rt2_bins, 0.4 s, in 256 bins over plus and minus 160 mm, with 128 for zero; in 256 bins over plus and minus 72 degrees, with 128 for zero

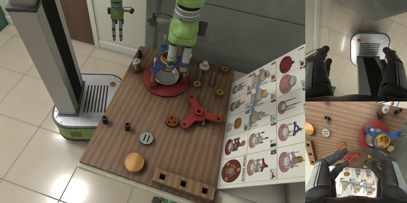R 435 -461 1070, -1 1 -100, 16 99 1, 39, tips 18 -27 147, 18 28 147, -18 27 146, -18 -27 146. L 208 161 696, 0 0 -100, 0 -100 0, 126, tips 18 74 147, 18 -74 147, -18 -74 147, -18 74 147. Base. Camera 330 -929 1526, 6 58 -81, 100 -2 6

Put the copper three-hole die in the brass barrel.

0 130 74 71 127 128 104 177 128 128 128 128 128 128 128 128 128 128 128 128 128 128 128 128 128 128 0 128 128 128 128 128 128 128 128 128 128 128 128 128 128 128
